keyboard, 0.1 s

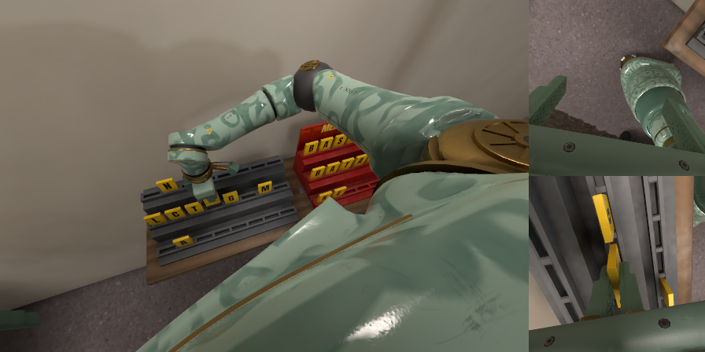R -160 514 274, 0 100 0, 32 0 -95, 8. L -428 390 -56, 0 100 0, 79 0 62, 110. Base. Head -38 56. Camera 1459, 0 83 56, 100 0 0

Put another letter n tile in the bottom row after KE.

R> d5 r12 s6 x8
